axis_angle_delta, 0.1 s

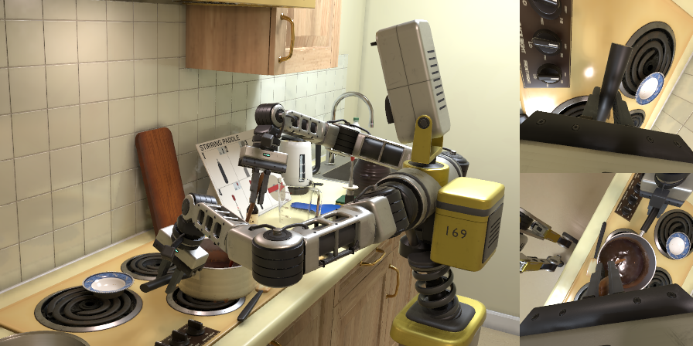R 396 151 243, -10 37 -92, 70 69 20, 9. L 465 402 93, 42 4 -91, 91 2 42, 23. Base. Camera -375 1341 673, 52 -81 -25, -83 -55 4

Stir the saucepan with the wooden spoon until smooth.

right position: 3.1 -2.8 -0.1; rotation: -0.81 -0.54 -0.23 4.2; gripper: 0.0
left position: 0.0 0.0 0.0; rotation: 0.11 0.36 0.93 0.2; gripper: 1.7
base: 0.0 0.0 0.0
